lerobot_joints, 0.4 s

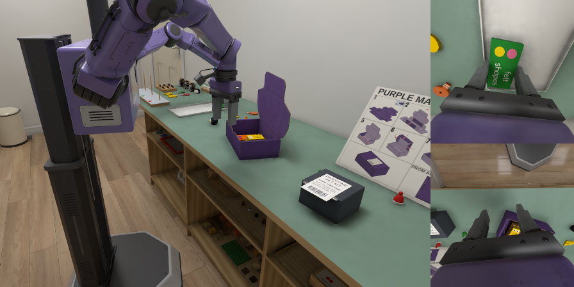R joints 149 36 40 122 -31 -76 47, 410 -156 982, 0 0 -100, -50 86 0, 60. L joints 118 43 12 62 -18 -67 18, 558 518 826, 0 0 -100, -21 98 0, 57. Torso joints 705. Base. Camera 225 -967 1274, 17 89 -42, 98 -18 1
{"right_j1.pos": 148.5, "right_j2.pos": 35.6, "right_j3.pos": 39.9, "right_j4.pos": 121.5, "right_j5.pos": -31.3, "right_j6.pos": -75.9, "right_j7.pos": 47.2, "right_grip.pos": 64, "left_j1.pos": 118.1, "left_j2.pos": 42.8, "left_j3.pos": 12.3, "left_j4.pos": 62.3, "left_j5.pos": -18.2, "left_j6.pos": -67.0, "left_j7.pos": 18.5, "left_grip.pos": 60, "t1.pos": 705.0, "forward.pos": 0.0, "left.pos": 0.0, "turn_left.pos": 0.0}

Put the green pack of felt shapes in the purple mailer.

{"right_j1.pos": 148.6, "right_j2.pos": 35.7, "right_j3.pos": 39.8, "right_j4.pos": 121.6, "right_j5.pos": -31.3, "right_j6.pos": -75.9, "right_j7.pos": 47.2, "right_grip.pos": 64, "left_j1.pos": 123.1, "left_j2.pos": 42.9, "left_j3.pos": 10.8, "left_j4.pos": 64.5, "left_j5.pos": -18.0, "left_j6.pos": -70.0, "left_j7.pos": 20.4, "left_grip.pos": 58, "t1.pos": 704.9, "forward.pos": 0.0, "left.pos": 0.0, "turn_left.pos": 0.0}
